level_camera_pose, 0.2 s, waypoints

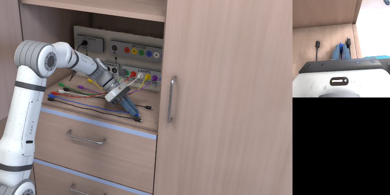R -18 632 1192, 69 67 -27, -36 0 -93, 11. Base. Camera 655, 2 43 90, 100 -5 0
R495658548569567473464500407011 B500500500

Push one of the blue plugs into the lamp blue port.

R497654550571567479471500404000
